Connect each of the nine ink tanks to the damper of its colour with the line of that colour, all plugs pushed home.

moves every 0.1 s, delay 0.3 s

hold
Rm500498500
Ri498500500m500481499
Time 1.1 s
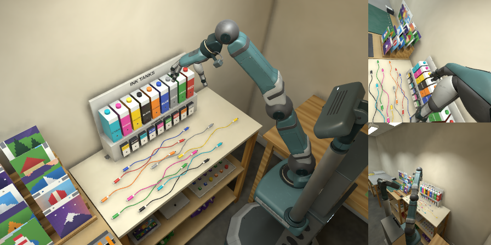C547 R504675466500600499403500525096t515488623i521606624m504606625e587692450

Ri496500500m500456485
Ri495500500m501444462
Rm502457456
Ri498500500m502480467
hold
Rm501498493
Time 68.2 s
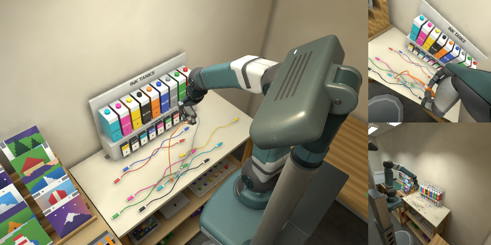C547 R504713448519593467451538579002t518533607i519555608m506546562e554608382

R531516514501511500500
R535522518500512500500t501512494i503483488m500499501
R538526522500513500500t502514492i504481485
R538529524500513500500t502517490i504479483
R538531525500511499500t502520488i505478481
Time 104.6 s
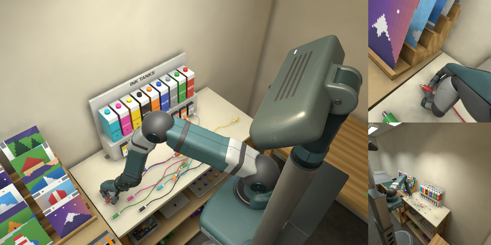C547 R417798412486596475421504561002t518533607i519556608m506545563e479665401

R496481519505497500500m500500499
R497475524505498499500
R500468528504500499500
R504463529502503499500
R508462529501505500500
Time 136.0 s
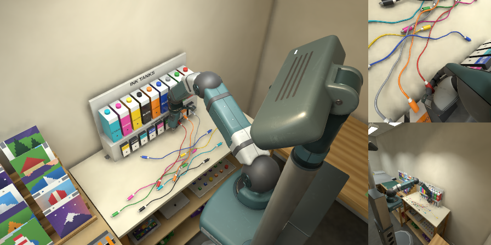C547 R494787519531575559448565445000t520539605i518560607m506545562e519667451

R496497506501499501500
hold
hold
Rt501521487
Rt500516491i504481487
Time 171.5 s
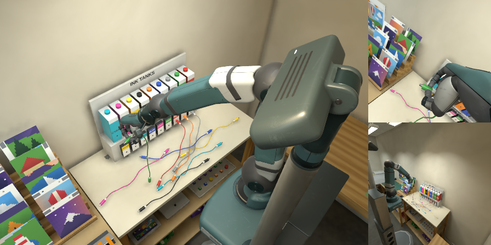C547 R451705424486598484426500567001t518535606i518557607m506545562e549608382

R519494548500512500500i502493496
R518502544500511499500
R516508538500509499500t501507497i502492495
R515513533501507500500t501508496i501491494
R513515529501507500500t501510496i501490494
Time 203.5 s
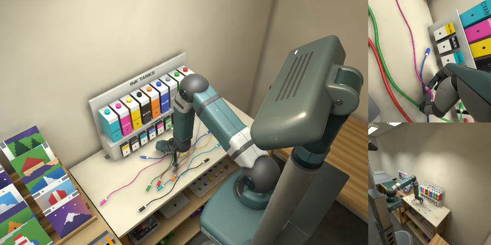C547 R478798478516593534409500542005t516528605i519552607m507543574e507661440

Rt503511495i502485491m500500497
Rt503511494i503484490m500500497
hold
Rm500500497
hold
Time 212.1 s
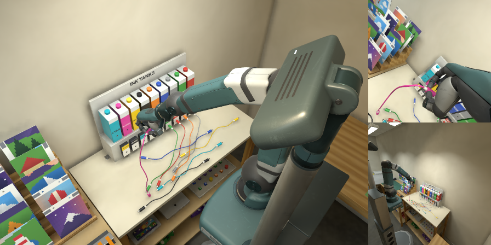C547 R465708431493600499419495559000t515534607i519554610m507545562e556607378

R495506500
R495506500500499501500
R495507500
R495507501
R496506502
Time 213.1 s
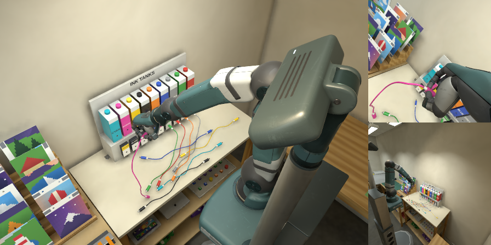C547 R462715433492600499420495559001t515534607i519554610m507545563e548608383

R538522524496512495500t505515491i504479484
R540524525496512495500t505518488i505477481
R540526525497511495500t505520487i506475479
R539528525498510495500t505523484i506474476
R538530524499509496500t505525482i507472474
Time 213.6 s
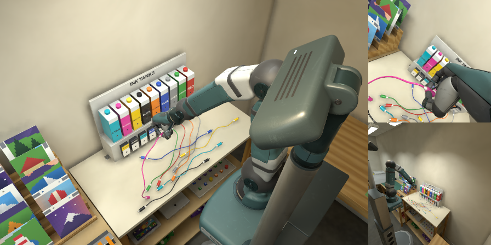C547 R479725443498600494432503573001t516534607i519554610m507545563e548608385

R538531524500508496500
R537533524500507496500
R535535523500506496500
R532537522501504496500
R526540522503499495500
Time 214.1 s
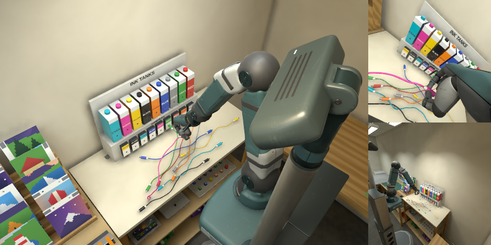C547 R499741455504599491446510584000t516534607i519554610m507545563e543611397

R521542522505495494500
R515539521506491493500
R509535519505488492500
R503529516504487492500
R499522513503486492500
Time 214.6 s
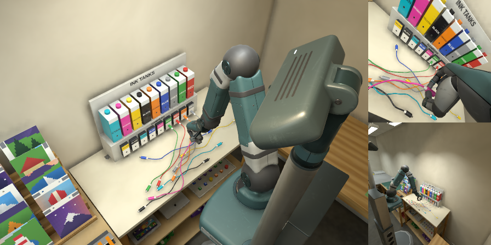C547 R513762466513599495447511584000t516534607i519554610m507545563e537621420

R496516510502485492500t505522484i507473475
R493512508502485492500t505519487i506476479m500500499
R491509506501485492500t504515490i505479483
R489507506500485492500t503511493i504482487m500501498
R487506507499484492500t503510493i504483487m500500499
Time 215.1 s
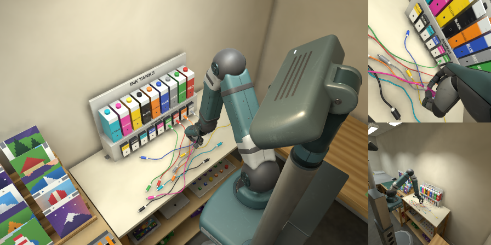C547 R514775474528596506428517568000t516534607i519554610m507545563e532633434

R486505507499484493500
R486505506500485493500
R486505507500485493500
R485504507499484493500i504483488m500500501
R485504506499484493500t501513492i504482487
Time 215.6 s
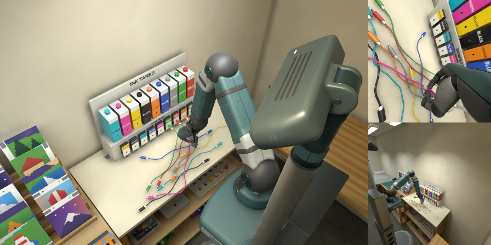C547 R508778478539591516415529544002t518533607i519554610m507545561e527637436

R485504506499484494500t501511493i504483488
R484504507499484494500t501513492i504482487
R484504507499484494500
R484504507499484494500
R484504507499483494500t501515490i505480484
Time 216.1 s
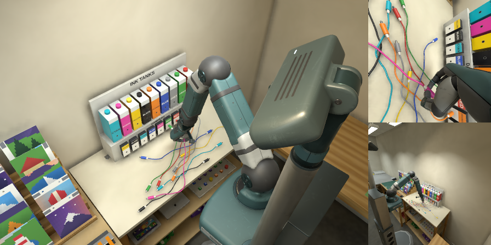C547 R500781482544586527410541517002t518533607i519554610m507545562e522641437

R484504508500483494500t501513492i504482486
R483504508499484495500t501515490i505480484
R483504508499484495500t502518489i506478482
R483504508499484495500t501515490i505480484
R483504509499484495500t501518489i505478482
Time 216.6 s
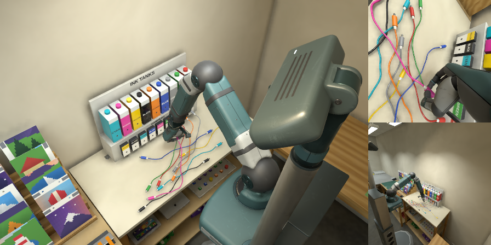C547 R491783488543581540415551488002t518533607i519554610m507545562e517647438

R483505510499484495500t502520486i506476479
R483506510499485496500t503523484i507474476
R485505510499488496500t503525482i507472474
R488504508499491497500
R491503506499493498500
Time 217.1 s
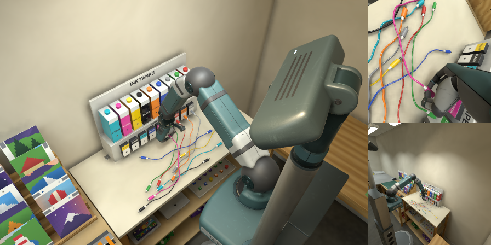C547 R482785493538578550428559463001t518533607i519554610m507545562e511654439

R494502505500495499500t503523484i507473476
R497501502t502519487i506476479m500500499
Rt501515490i505478483m500501498
Rt501511493i504482487
R500500500500500500500t501510493m499500500
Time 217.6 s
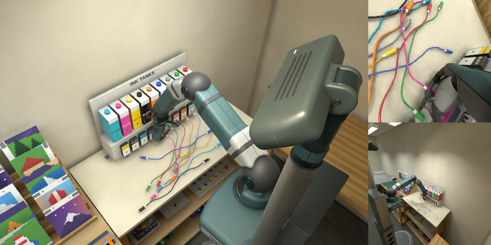C547 R477787497533577554437561452000t518534607i519554610m507545562e509660441

Rm500499501
hold
hold
hold
R501500501
hold
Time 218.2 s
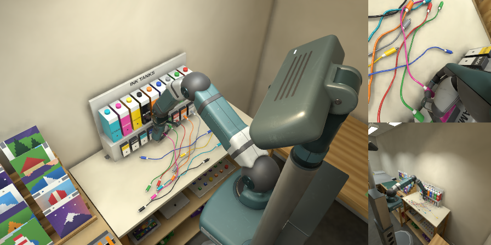C547 R476787497533577554437561452001t518533607i519554610m507545561e508660441

hold
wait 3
R500501500496500497500
R500503500493500494500
R500504501491500493500
R500503501492500494500
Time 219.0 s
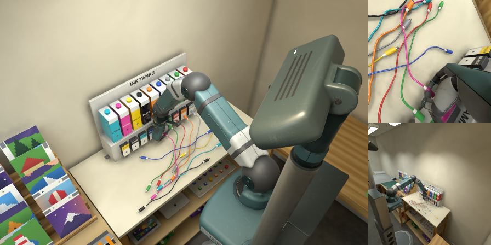C547 R477787497533577554437561452001t518533607i519554610m507545561e509660441

R499502502495500496500
R497501503
R496501504t500511493m500500501
R495500505
R496500504
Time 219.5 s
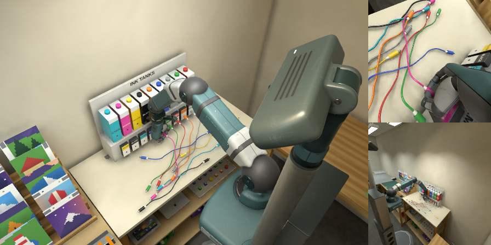C547 R477789497541580544443560444001t518533607i519554610m507545561e507667443

R498499503
R498498503t500514491i505480485
R498498503t500517489i505478482
R498497503t501519488i506476480
R498496503t501521485i506475477
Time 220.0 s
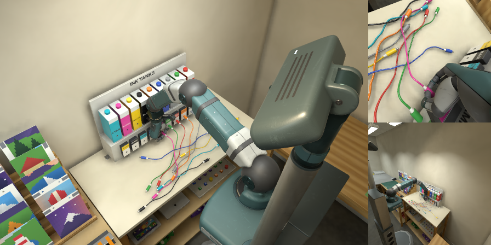C547 R475789499542580544443560444001t518533607i519554610m507545562e506669443

R497496503t502524483i507473474
R497496503i507472473
R497498503502499501500
R497499504503498502500
R496500502503497502500
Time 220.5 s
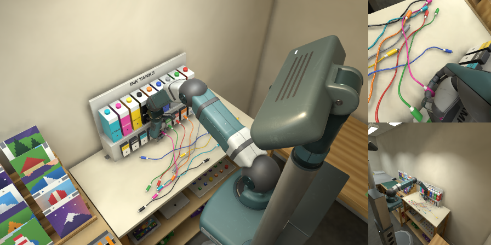C547 R475788499542580544443560444001t517534607i519554610m507545562e507669443

R495500502504495502500
R496500502504494503500
R497499502505493503500
R496498502506492503500
R496498503506493503500
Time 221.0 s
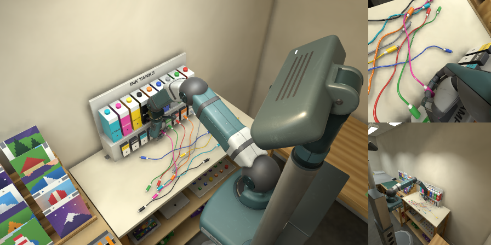C547 R474787500537579549444561444001t518534607i519554610m507545562e507667443

R496498503504495502500
Rt500524482
hold
hold
R498498501500500500500t499514492i503483488
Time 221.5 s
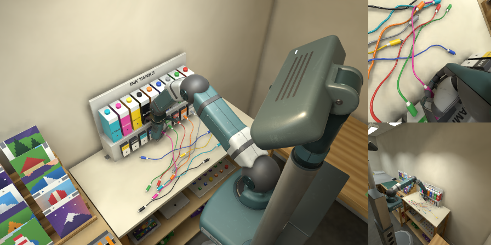C547 R474788500527576559447563443001t519534607i519554610m507545562e507663442

R499500499t500499500i500499500
Rt500498500i500502500
R500500499t500496500i499504500
R503501497501502501500t499494499i499510498m500499503
R506501495502504502500t499494499i499509498m500499506
R507501493503504503500t498496498i499505498
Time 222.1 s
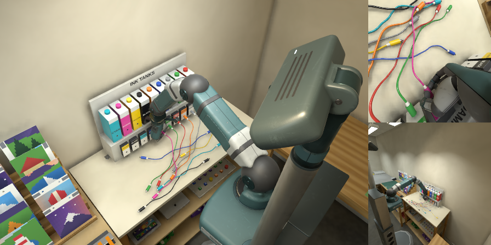C547 R474787500527576559448563443003t519532608i519555611m507545562e507663441

R507501493503504503500t499503499i500500499m500500506
R505501496t499506499m500500506
Rm500500505
R500500500t500503500m499500504
hold
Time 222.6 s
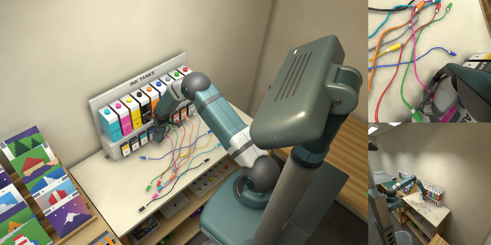C547 R477788497528575560441563449012t518527606i518563608m507544569e508660441

Rt500502501i500495500
Rt500503500
Rt500503500i500495500
Rt500503500i501494500
Rt500503500i501494500
Rt500498500i501494500
